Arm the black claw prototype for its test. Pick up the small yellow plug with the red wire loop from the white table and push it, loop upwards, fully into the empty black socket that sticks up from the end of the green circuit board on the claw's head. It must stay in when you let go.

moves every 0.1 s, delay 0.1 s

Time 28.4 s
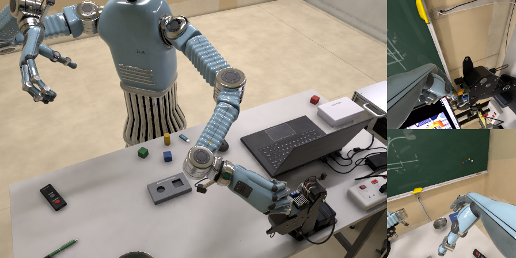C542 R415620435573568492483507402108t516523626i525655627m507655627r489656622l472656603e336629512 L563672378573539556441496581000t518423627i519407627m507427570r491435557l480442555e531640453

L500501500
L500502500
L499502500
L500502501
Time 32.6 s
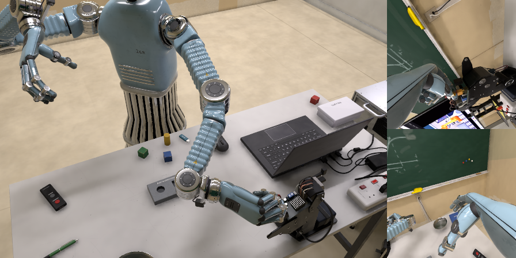C542 R415620435573568492483507402108t516523626i525655627m507655627r489656622l472656603e336629512 L560677376580514558441501581000t518422627i518407627m507426570r491435557l479442555e520647449

hold
L500501500
L501501500
L502501501
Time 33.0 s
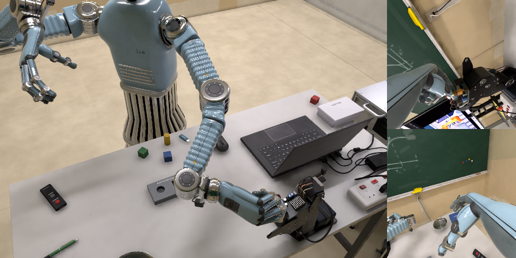C542 R415620435573568492483507402108t516523626i525655627m507655627r489656622l472656603e336629512 L559677376580514558441501581000t518422627i518407627m507426570r491435557l479442555e519647449

L501502501
L501502501
L500503501
L501504501
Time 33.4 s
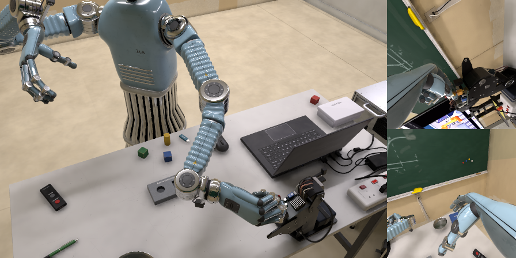C542 R415620435573568492483507402108t516523626i525655627m507655627r489656622l472656603e336629512 L559677376580514558441501581000t517422627i518407627m507426570r491435557l479442555e519648449

L501505501
R500500500 L502506501
L502508501
L502510501
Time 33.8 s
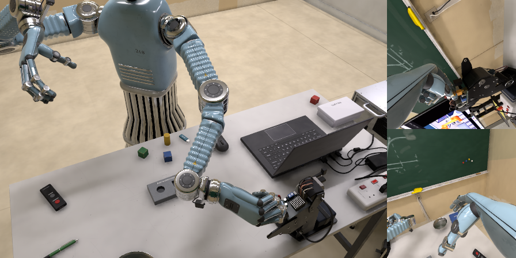C542 R414620435573568492483507402108t516523626i525655627m507655627r489656622l472656603e336629512 L560678376580514558441501581000t517422627i518407627m507426570r491435557l479442555e519648449

L502511502
R502500499 L503512502
L504513502
hold
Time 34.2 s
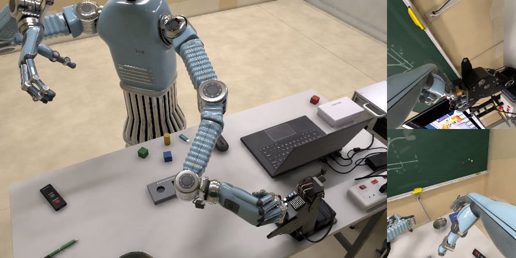C542 R414620435573568492483507402108t516523626i525655627m507655627r489656622l472656603e336629513 L560678376581514558442502581000t517422627i518407626m507426570r491435557l479442555e519648449

R503500498 L503514502
hold
hold
L503510502
L502507502
